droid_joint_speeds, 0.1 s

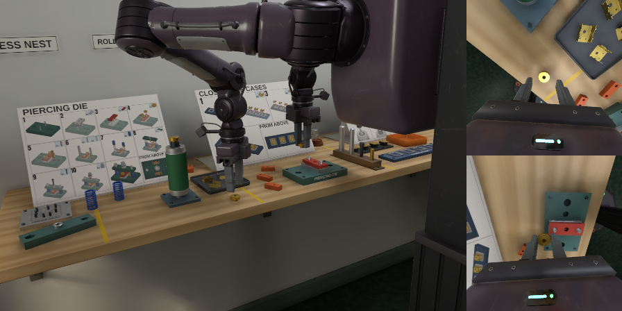R joints 113 14 -128 96 -55 18 -106, 484 -64 96, 0 0 -100, -99 -11 0, 27. L joints 101 55 -122 120 -66 -6 12, 386 231 48, 0 0 -100, 64 -76 0, 48. Torso joints 781. Base. Camera -466 633 399, 87 -41 -28, -44 -90 -5

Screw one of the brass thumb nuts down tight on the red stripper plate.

[0.17, 0.04, -0.13, 0.32, 0.18, -0.05, -1.08, 1.00, 0.00, 0.00, 0.00, -0.01, 0.00, 0.00, -0.01, 0.56, 0.001, 0.000, 0.000, 0.00]
